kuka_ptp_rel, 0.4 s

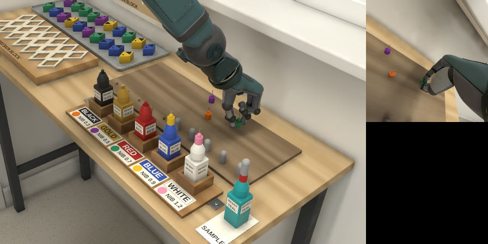R joints 4 73 67 2 0, 762 -36 43, 0 0 -100, 100 -7 0, 2, tips 15 34 124, 16 59 125, 7 43 71. Torso joints 757. Camera 206 -633 606, 46 67 -58, 84 -53 6

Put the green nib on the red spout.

PTP_REL {A1 -2.37, A2 -16.91, A3 28.70, A4 -11.84, A5 0.03}
GRIP(0.0)
SET_middle({middle_x 0.1, middle_y 0.1, middle_z -2.8})
